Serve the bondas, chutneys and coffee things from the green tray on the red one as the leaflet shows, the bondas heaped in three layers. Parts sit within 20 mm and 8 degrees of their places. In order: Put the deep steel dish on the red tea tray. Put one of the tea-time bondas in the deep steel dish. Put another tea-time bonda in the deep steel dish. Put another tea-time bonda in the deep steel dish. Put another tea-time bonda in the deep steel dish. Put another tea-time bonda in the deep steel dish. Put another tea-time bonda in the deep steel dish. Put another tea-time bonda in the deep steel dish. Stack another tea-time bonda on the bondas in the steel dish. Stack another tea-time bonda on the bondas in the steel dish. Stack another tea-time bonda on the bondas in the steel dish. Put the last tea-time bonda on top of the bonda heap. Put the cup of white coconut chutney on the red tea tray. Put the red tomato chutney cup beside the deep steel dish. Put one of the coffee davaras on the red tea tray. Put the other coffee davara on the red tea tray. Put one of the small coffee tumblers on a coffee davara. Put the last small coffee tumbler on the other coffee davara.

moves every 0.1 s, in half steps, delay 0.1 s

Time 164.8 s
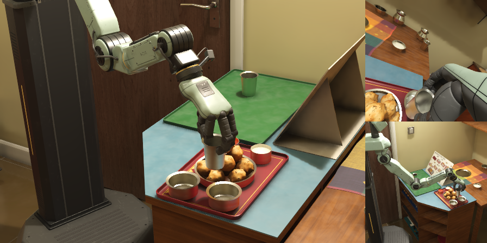C526 R517678570499600502561502421048t520521649i531588650m508588650r487551567e449643657

R516564468
R511564485
R506554497
R506540501
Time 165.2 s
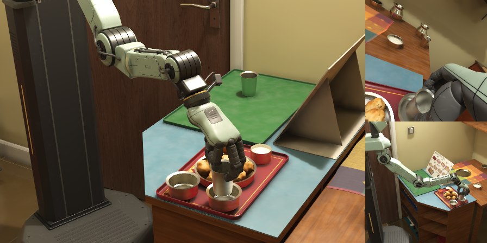C526 R519692563499600501561501420048t520521649i531588650m508588650r487551567e450641655

R505528503
R503514502
R501506503
hold
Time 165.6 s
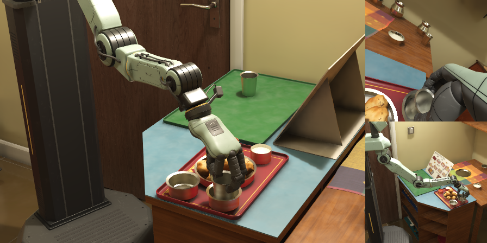C526 R520696563500600500560500420048t520521649i531588650m508588650r487551567e450641656

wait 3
R500500500t500505499i499498499m500497499
Rt500501500i500499500m500499500
Rt500499500i500501500m500501500
R500498500
Rt500499500i500501500m500501500
